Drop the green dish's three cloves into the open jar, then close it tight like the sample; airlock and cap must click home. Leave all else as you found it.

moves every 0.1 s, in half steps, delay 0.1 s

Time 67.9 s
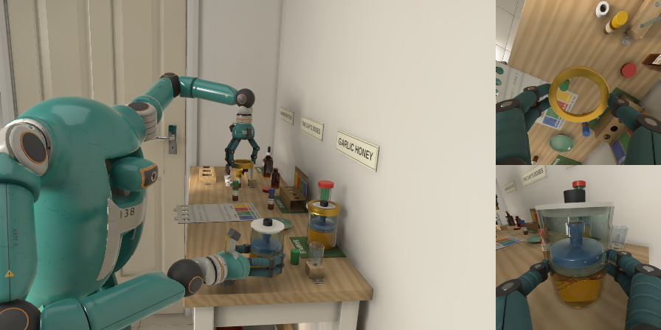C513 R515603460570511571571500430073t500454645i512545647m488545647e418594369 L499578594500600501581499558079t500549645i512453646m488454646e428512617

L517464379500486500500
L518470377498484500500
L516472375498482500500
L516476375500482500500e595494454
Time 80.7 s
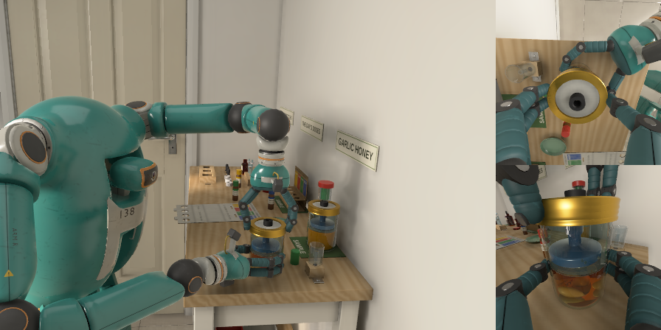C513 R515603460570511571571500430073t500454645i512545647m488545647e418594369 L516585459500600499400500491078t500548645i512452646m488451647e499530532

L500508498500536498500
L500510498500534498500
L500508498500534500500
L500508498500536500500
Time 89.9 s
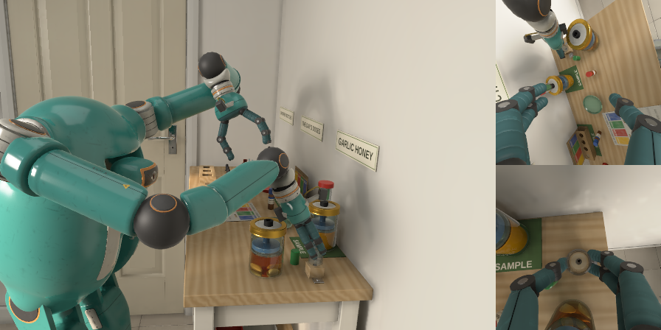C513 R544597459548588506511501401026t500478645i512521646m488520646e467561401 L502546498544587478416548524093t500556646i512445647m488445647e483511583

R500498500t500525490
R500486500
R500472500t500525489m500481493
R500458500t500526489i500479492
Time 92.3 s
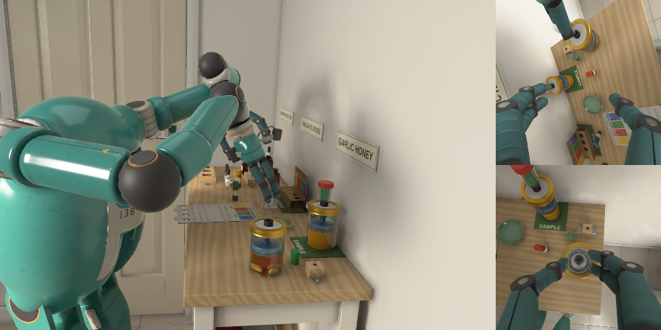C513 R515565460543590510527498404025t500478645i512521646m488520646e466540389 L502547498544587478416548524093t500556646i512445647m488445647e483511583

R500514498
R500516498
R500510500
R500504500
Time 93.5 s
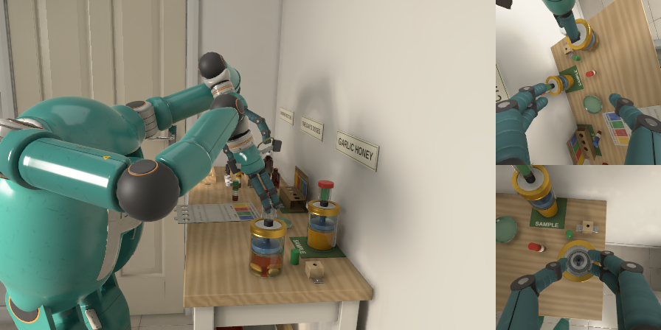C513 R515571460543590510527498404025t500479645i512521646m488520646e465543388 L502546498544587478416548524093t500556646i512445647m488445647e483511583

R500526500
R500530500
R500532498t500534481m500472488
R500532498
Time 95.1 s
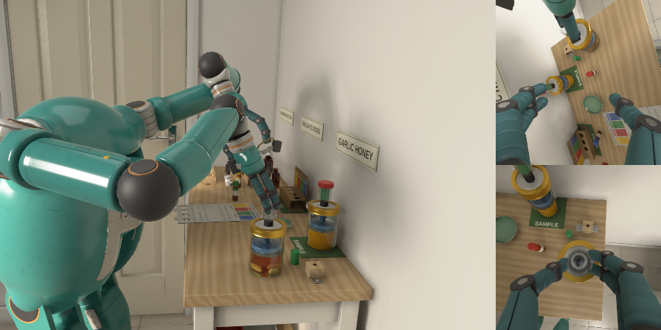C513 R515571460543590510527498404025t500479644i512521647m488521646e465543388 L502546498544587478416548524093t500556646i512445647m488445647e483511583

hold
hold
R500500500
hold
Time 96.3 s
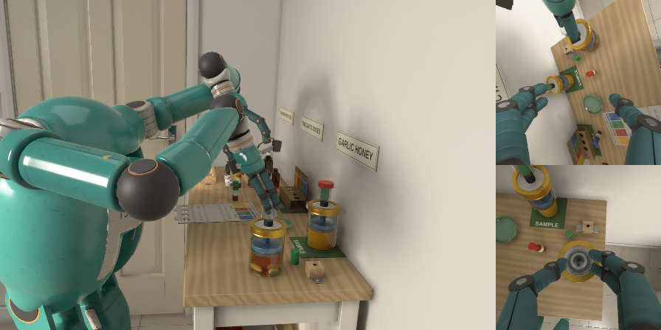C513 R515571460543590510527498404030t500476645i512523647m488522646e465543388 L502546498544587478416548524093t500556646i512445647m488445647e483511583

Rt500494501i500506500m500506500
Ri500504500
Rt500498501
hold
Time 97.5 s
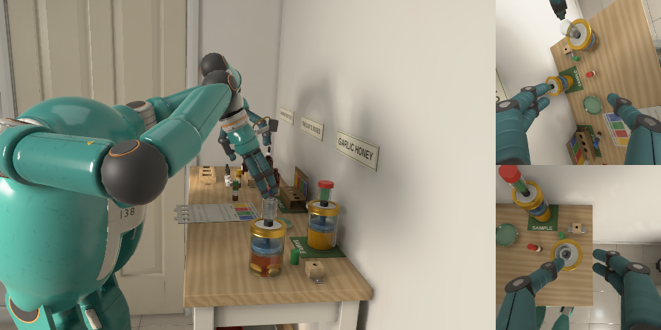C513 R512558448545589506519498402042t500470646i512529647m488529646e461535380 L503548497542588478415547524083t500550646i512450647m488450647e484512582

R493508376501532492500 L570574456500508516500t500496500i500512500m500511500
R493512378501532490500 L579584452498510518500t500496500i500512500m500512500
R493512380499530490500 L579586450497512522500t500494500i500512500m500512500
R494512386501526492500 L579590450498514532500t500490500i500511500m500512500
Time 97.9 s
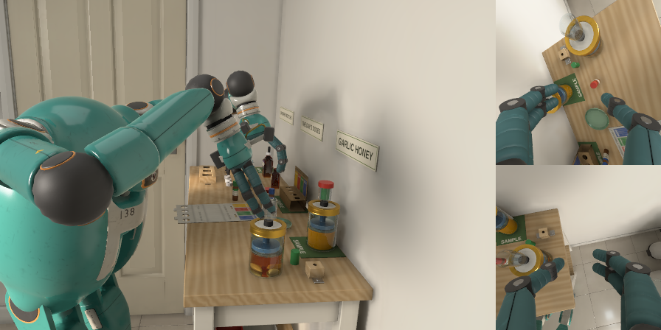C513 R511559421551586496496498400042t500470646i512529647m488529646e446536363 L517562488531592475412537529061t500543646i512464647m488464647e491522575

R496510405501520492500 L573590453499514540500t500489500i500506500m500506500
R496508435501512496500 L562582459499514542500t500488500i500505500m500505500
R497502461500506498500 L549574466497512540500t500491498i500508498m500508498
R500500482 L531560476496508528500t500497500i500502500m500502500
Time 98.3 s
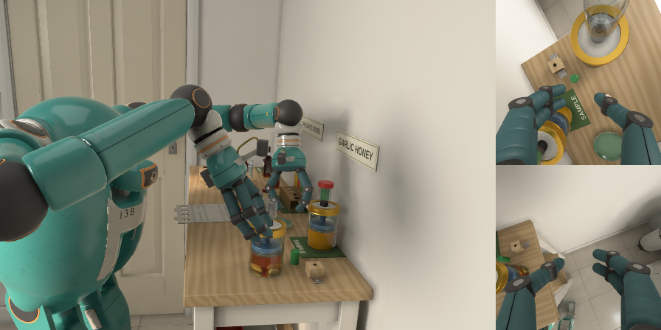C513 R510561401555583489481500402042t500470646i512529647m488529646e432537353 L532581478501596473408512538040t500531646i512474647m488474647e498535559

R501500494 L514548488498504514500t500498500
L504526497499500504500
hold
L500500500i500499500m500499500
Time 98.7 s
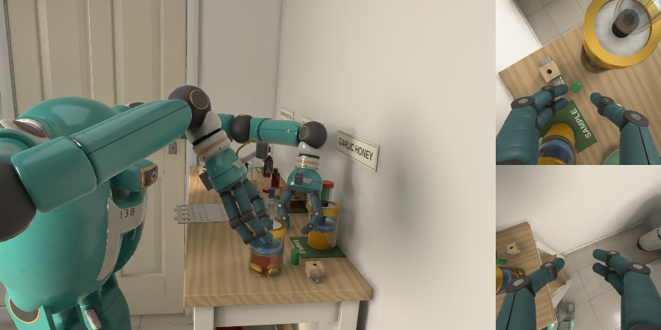C513 R510561398555583489480500402042t500470646i512529647m488529646e430537352 L536592475487595472409499542032t500526646i512476647m488476647e499541550

L500500500500500500500
hold
L500500500
L500506498500494500500
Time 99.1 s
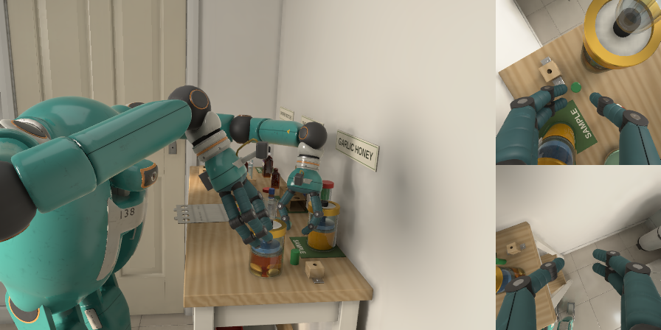C513 R510561398555583488480500402042t500470646i512529647m488529646e430537352 L536592475487595472409500541033t500526646i512476647m488476647e499541550

L499516496502484500500
L499528494502470498500
L499538494500456498500
L499544494498460498500
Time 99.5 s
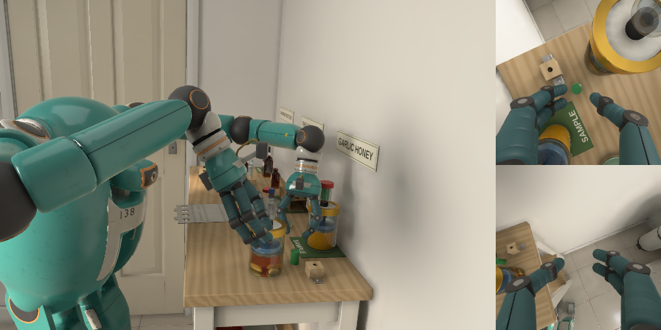C513 R510561398555583488480500402042t500470646i512529647m488529646e430537353 L535595474490595471405499530033t500526646i512476647m488476647e499543551

L499546494498472500500
L499542492500484500500
L499534494t500497500i500503500m500503500
L501520496t500495500i500505500m500506500
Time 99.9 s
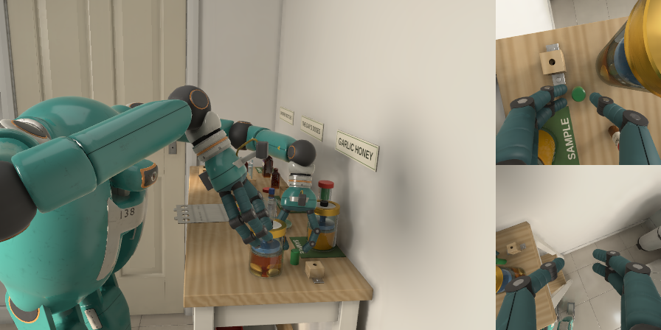C513 R510561398555583488480500402042t500470646i512529647m488529646e430537353 L535605472497595469400500508033t500526646i512476647m488476647e498547553

Lt500495500i500505500
L500502500t500495500i500505500m500506500
Lt500495500i500505500m500506500
Lt500495500i500505500m500506500
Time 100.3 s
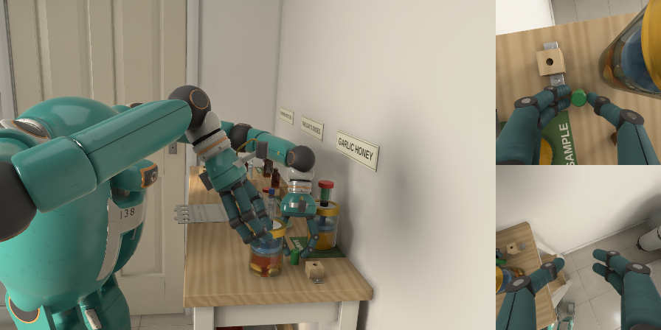C513 R510561398555583488480500402042t500470646i512529647m488529646e430537353 L535607472498595469400500507022t500520646i512481647m488481647e498549553

Lt500495500i500506500m500506500
Lt500500499i500506500m500501500
Lt500497499i500502500m500503499
Lt500492497i500503498m500506497
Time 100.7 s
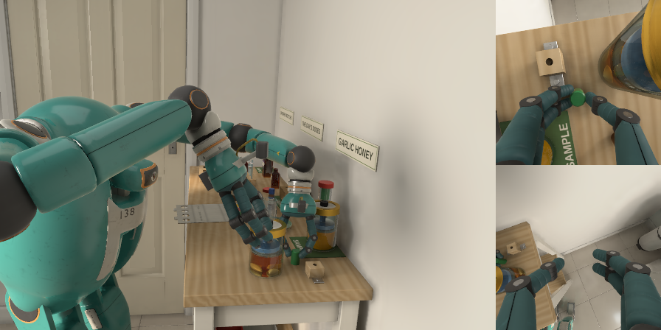C513 R510561398555583488480500402042t500470646i512529647m488529646e430537353 L535607472498595469400500508016t500518646i512485647m488484648e498549553

Lt500489496i500504497m500508497
Li500505497
Lt500491497
Lt500492497
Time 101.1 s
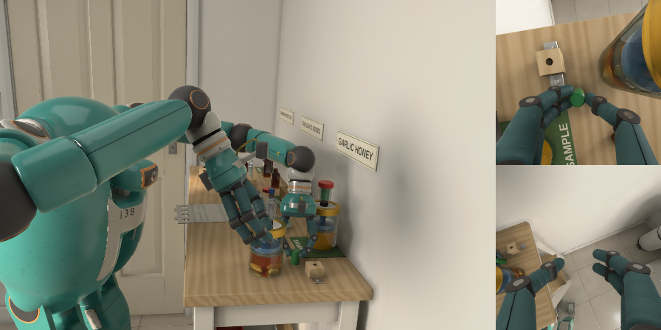C513 R510561398555583488480500402042t500470646i512529647m488529646e430537353 L535607472498595469400500508014t500516645i512486646m488485647e498549553

hold
hold
L500486500
L500466500
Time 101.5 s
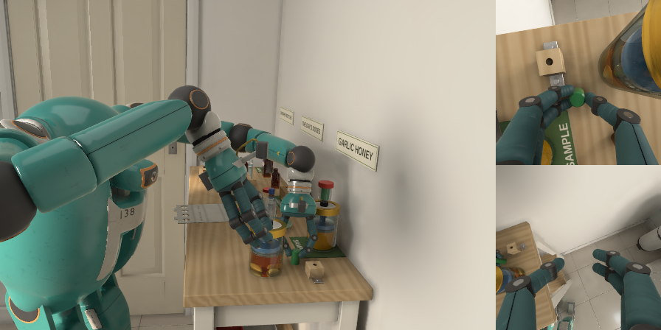C513 R510561398555583488480500402042t500470646i512529647m488529646e430537353 L535607472498595469400500508014t500516645i512486646m488485647e498549553

L500438500
L498414500500498500500
L496398498502482500500
L493394495506464503500e501432494
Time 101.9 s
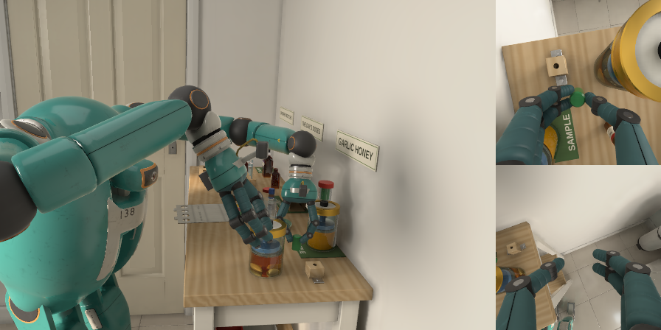C513 R510561398555583488480500402042t500470646i512529647m488529646e430537353 L535595472498595469400500507014t500516645i512486646m488485647e499542553

L485402492508452503500
L479414487506446503500
L474426485506444501500
L468430480504444501500t500491497m500509497
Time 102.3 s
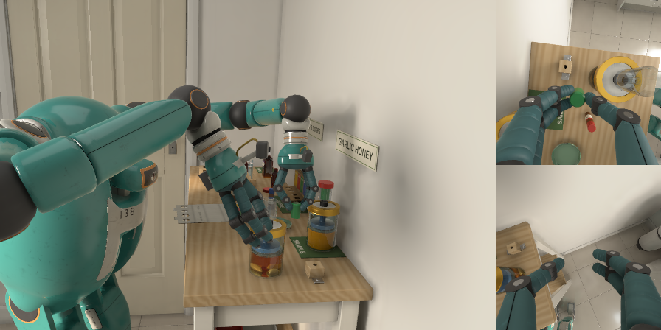C513 R510561398555583488480500402042t500470646i512529647m488529646e430537353 L533574470505596474403498474014t500516645i512486646m488485647e499529552

L457436474502444498500t500490496i500506498
L447442469502444498500t500489496i500507498m500510496
L440454462500448498500
L438472462498458498500
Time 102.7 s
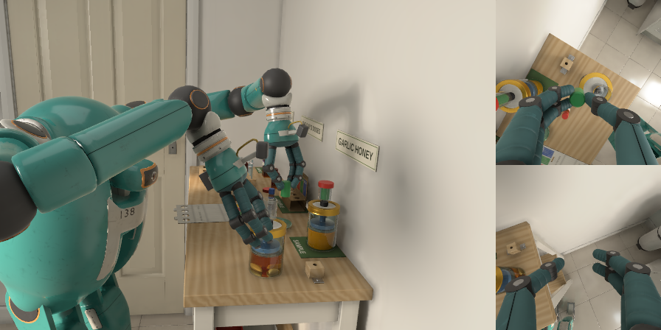C513 R510561398555583488480500402042t500470646i512529647m488529646e430537353 L524560465515597481422500437014t500516645i512486646m488485647e497518547

L461498475498476500500t500489496
L487518490500490500500
L498518500t500492497i500504498m500508497
L500508500
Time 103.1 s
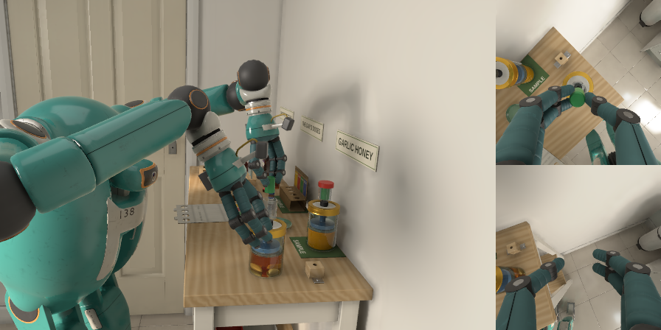C513 R509561398555583488480500402042t500470646i512529647m488529646e430537353 L515558460520597484437500423013t500516645i512486646m488485647e497515542

hold
hold
L501504496
L503506494
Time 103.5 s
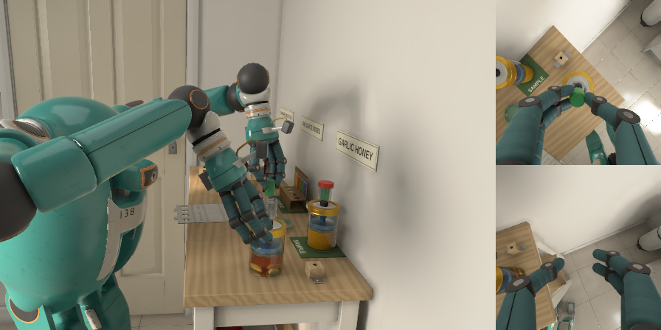C513 R510561398555583488480500402042t500470646i512529647m488529646e430537353 L515559460520597484437500423014t500516645i512486646m488485647e497515542

L503506494
L502506498
L500510500
L500512502
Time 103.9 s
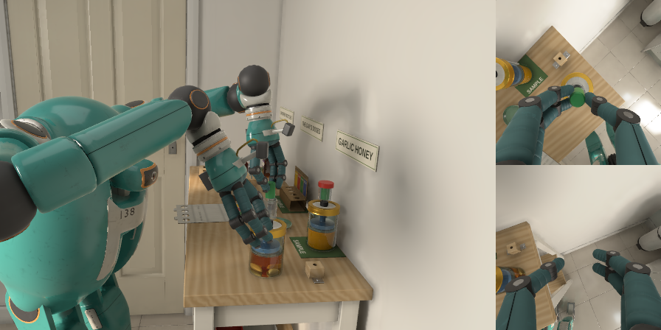C513 R510561398555583488480500402042t500470646i512529647m488529646e430537353 L516560459520597484437500423014t500516645i512486646m488485647e497516541

L500516500
L500518500
L500512500
hold
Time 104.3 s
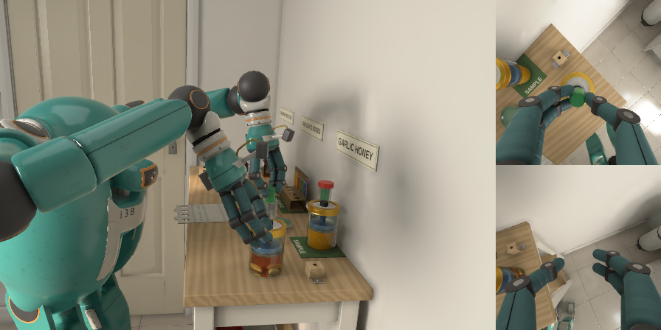C513 R510561398555583488480500402042t500470646i512529647m488529646e430537353 L516564459520597484437500423014t500516645i512486646m488485647e497518541

hold
Lt500494498i500504499m500506498
Lt500498500i500501500m500502500
Lt500501500i500499500m500499500
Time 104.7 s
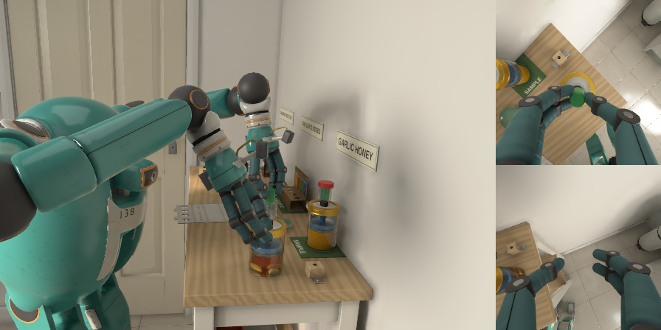C513 R510561398555583488480500402042t500470646i512529647m488529646e430537353 L516564459520597484437500423014t500516645i512486646m488485647e497518541

Lt500502500i500498500m500498500
Lt500503500i500497500m500497500
Li500497500
Lm500497500
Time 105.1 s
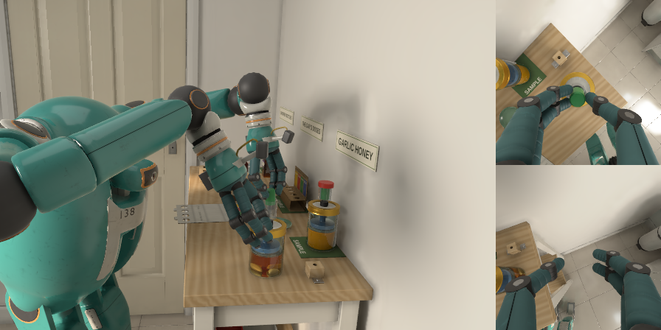C513 R510561398555583488480500402042t500470646i512529647m488529646e430537353 L516564459520597484437500423019t500519646i512483646m488483647e497518541

Lm500498499
Li500499500
Li500499500
L500498500
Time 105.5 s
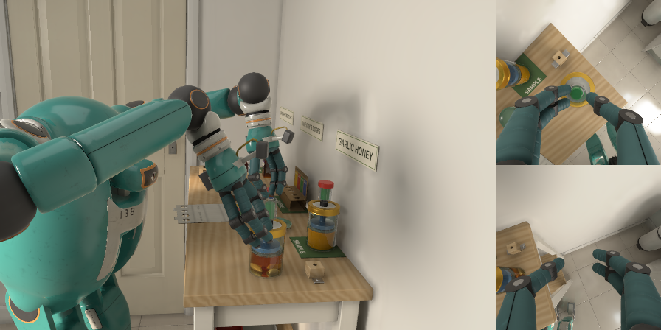C513 R510561398555583488480500402042t500470646i512529647m488529646e430537353 L516564459520597484437500423022t500520646i512481646m488480647e497518541

L498484502
L497468510498496500500t500504499i500496500m500497500
L499456542491488493500t500512499i500488500m500489500
L500456579484480486500t500514500i500486500m500487500
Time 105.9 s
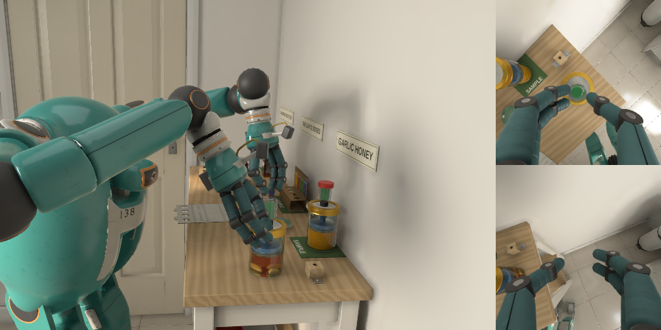C513 R510561398555583489480500402042t500470646i512529647m488529646e430537353 L515561460520597483438500422024t500521646i512480646m488479647e497516542

L503464607478472479500
L503476619475466473500
L503484623481462477500e447490630
L505490624487458488500m500499500
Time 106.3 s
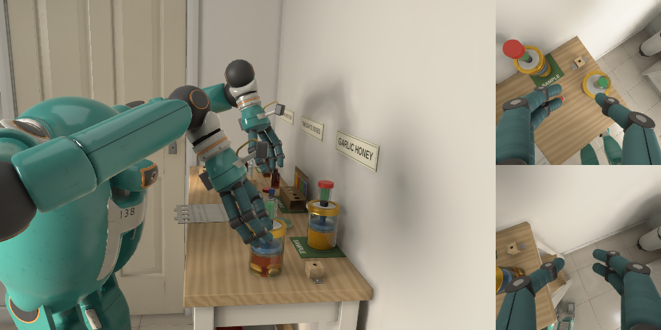C513 R510561398555583489480500402042t500470646i512529647m488529646e430537353 L516553480539589475454495411050t500534646i512467646m488467647e491514568

L507494622490456499500
L507500622491454505500
L507502622491452507500
L507504622491450507500
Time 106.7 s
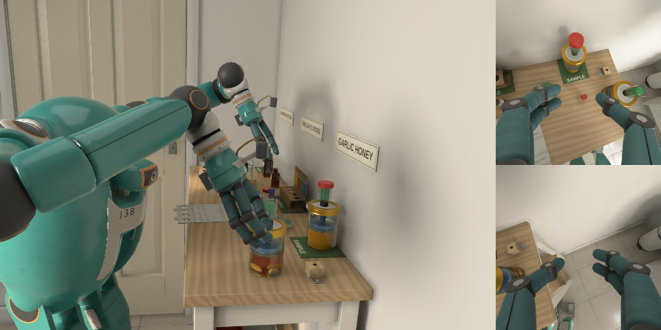C513 R510561398555583489480500402042t500470646i512529647m488529646e430537352 L517551507549585482485488402051t500535646i512466646m488466647e478513590

L507508622491448505500
L507512622490446503500
L509514622488446500500
L509514620488446500500
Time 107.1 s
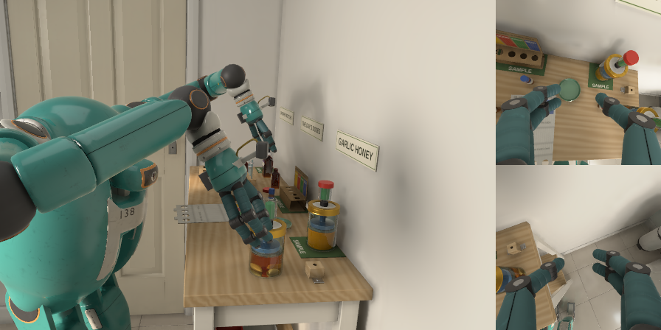C513 R510561398555583489480500402042t500470646i512529647m488529646e430537353 L519553534550586495524481405051t500535646i512466646m488466647e461513605

L507518620488446498500
L509522620488446497500
L509526620489448495500
L507530620489448495500
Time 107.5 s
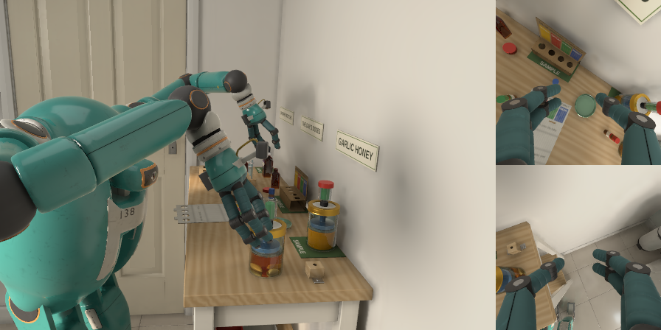C513 R510561398555583489480500402042t500470646i512529647m488529646e430537353 L521557561551586508559472424051t500535646i512466646m488466647e443512613

L507532618489448493500
L508536616489450491500e455498508
L508542614491454491500
L508548610489458495500
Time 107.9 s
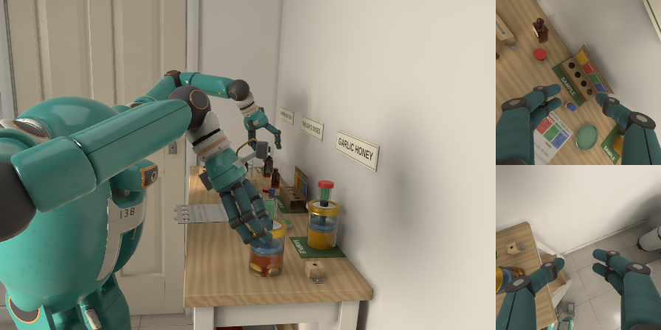C513 R510561398555583489480500402042t500470646i512529647m488529646e430537353 L522564587550584520581463455051t500535646i512466646m488466647e431510616

L507556604482460512500
L508556594472464527500
L510560580467470540500
L510564566466474546500
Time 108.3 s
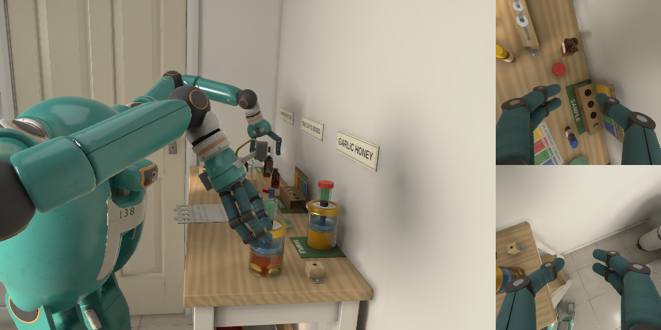C513 R509561398555583489480500402042t500470646i512529647m488529646e430537353 L524575610536591521593466487051t500535646i512466646m488466647e431511616

L510574548468478542500
L508578535473480535500
L505564523485484522500
L503544510
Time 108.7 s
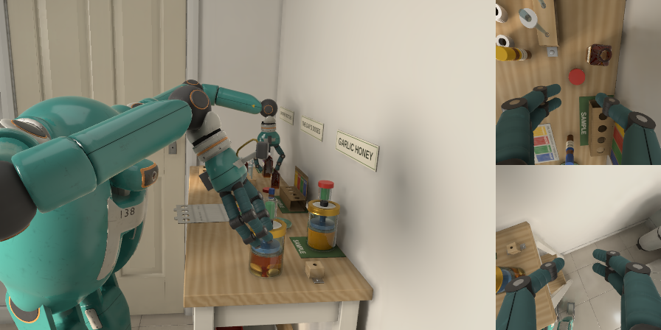C513 R510561398555583488480500402042t500470646i512529647m488529646e430537353 L525591621504600502600496509051t500535646i512466646m488466647e450519613

L499522504500496500500
hold
hold
hold
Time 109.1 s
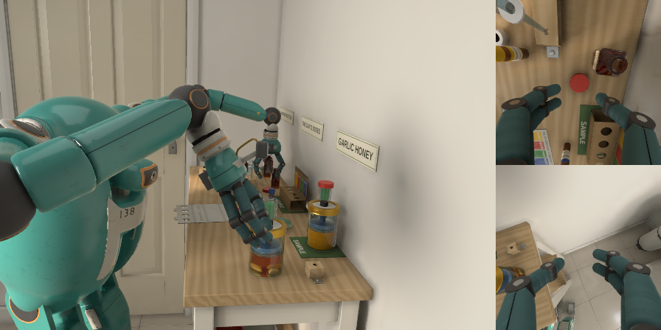C513 R509561398555583488480500402042t500470646i512529647m488529646e430537353 L525597623500600500599500513051t500535646i512466646m488466647e453522613

L502512500
L502528500502500500500
L502550500
L504562502
